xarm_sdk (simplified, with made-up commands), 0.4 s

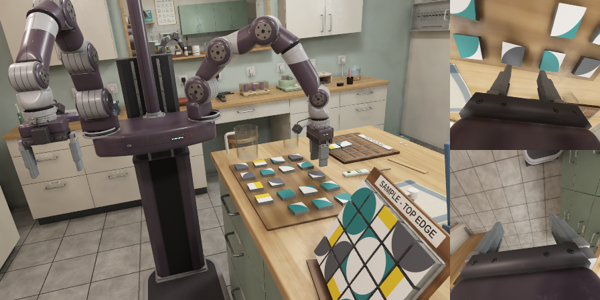R 424 -243 232, 0 0 -100, 0 100 0, 94. L 284 541 58, 0 1 -100, -100 2 0, 54. Base. Camera 1226 29 515, -92 18 -35, 22 97 -9
right.set_servo_cartesian([424.3, -242.9, 231.6, -179.9, -0.1, 180.0])
right.set_gripper_position(850)
left.set_servo_cartesian([284.0, 541.2, 57.6, 179.7, 0.5, -91.1])
left.set_gripper_position(490)
base.move(0.0, 0.0, 0.0)

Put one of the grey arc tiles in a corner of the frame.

right.set_servo_cartesian([424.0, -243.2, 231.5, -180.0, -0.1, 180.0])
left.set_servo_cartesian([257.1, 382.4, 55.2, 180.0, -0.1, -92.9])
base.move(-0.1, 0.1, 0.0)
